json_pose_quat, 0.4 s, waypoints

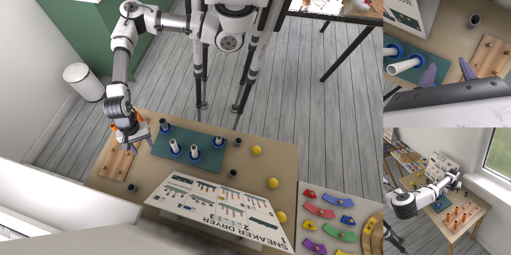R 671 -277 150, 25 15 -96, 50 -87 -1, 56. Base. Camera 853 -4 815, -41 -13 -90, -19 98 -6
{"arm": {"position": [0.671, -0.277, 0.150], "rotation": [0.041, -0.956, -0.257, -0.139], "gripper": 0.056}, "base": [0.000, 0.000, 0.000]}

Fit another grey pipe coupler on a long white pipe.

{"arm": {"position": [0.818, -0.318, 0.080], "rotation": [0.051, -0.939, -0.166, -0.295]}}
